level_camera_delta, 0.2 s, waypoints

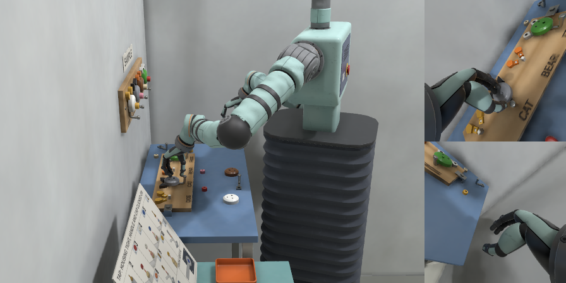R 75 704 1999, 0 100 0, -94 0 33, 31, tips 12 17 104, 20 61 105, 5 61 105. L -129 739 1577, 11 99 1, 94 -10 -32, 26, tips 12 -20 105, 20 -59 105, 6 -58 106. Base. Camera 1639, 0 37 93, 100 1 0

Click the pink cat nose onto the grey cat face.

R500500500t500499500i500500500m500500500 L500505499500500500487t500493500i499506500m500505499 B500500500
